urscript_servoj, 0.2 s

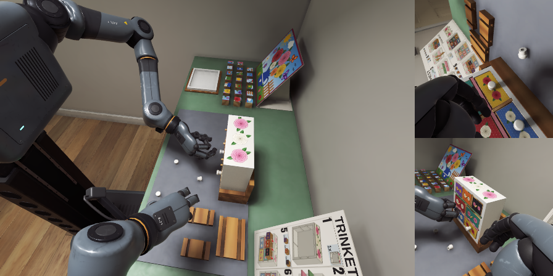R joints 94 97 -126 120 -31 18 143, 454 -178 240, -20 37 -91, 88 48 1, 74, tips 17 1 124, 28 92 125, 6 92 125, -13 40 66. L joints 44 56 -89 114 -27 -51 21, 545 81 146, 85 32 -42, -27 95 18, 32, tips 16 -23 123, 26 -71 124, 6 -71 124, -13 -40 66. Torso joints 746. Base. Camera 547 -357 719, -1 64 -77, 100 4 2
servoj([1.6370, 1.6935, -2.1983, 2.0963, -0.5485, 0.3144, 2.4876]) # right
rq_move(58) # right
set_thumb([0.017, 0.001, 0.124]) # right
set_index([0.028, 0.092, 0.125]) # right
set_middle([0.006, 0.092, 0.125]) # right
set_ring([-0.013, 0.040, 0.066]) # right
servoj([0.7711, 0.9847, -1.5449, 1.9961, -0.4772, -0.8831, 0.3661]) # left
rq_move(171) # left
set_thumb([0.016, -0.023, 0.123]) # left
set_index([0.026, -0.071, 0.124]) # left
set_middle([0.006, -0.071, 0.124]) # left
set_ring([-0.013, -0.040, 0.066]) # left
set_torso([0.746])
set_base([0.000, 0.000, 0.0000])

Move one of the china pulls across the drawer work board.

set_thumb([0.017, 0.002, 0.124]) # right
set_index([0.028, 0.093, 0.125]) # right
servoj([0.7916, 0.9973, -1.5200, 2.0340, -0.2474, -0.9131, 0.3493]) # left
set_index([0.025, -0.071, 0.124]) # left
set_ring([-0.013, -0.040, 0.067]) # left
set_base([0.000, 0.000, 0.0001])
